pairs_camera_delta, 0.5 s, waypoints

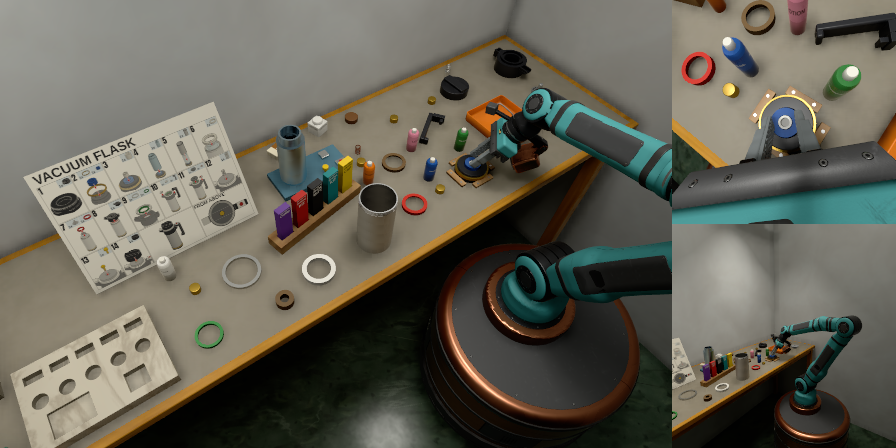R 375 -177 1334, -54 42 73, 19 -78 59, 29. Camera 1017, 1 -60 -80

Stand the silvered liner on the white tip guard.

position x=-57 y=-32 z=-53 rotation rx=+2.1 ry=-7.5 rz=-16.6
